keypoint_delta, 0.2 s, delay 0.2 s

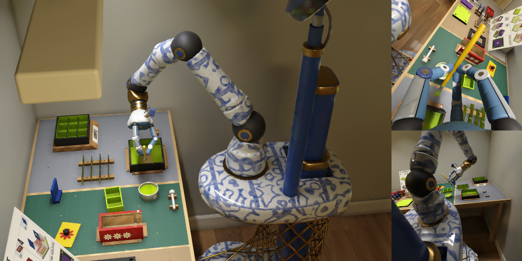R -174 1156 1411, 12 58 -81, -99 2 -14, 4, tips 0 -16 147, 6 4 146, -6 4 146. Base. Camera 1331, 1 60 80, 100 -1 0

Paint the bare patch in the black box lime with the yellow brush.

R490536568497499500506499501t500510495i489493493m511493493 B500500500
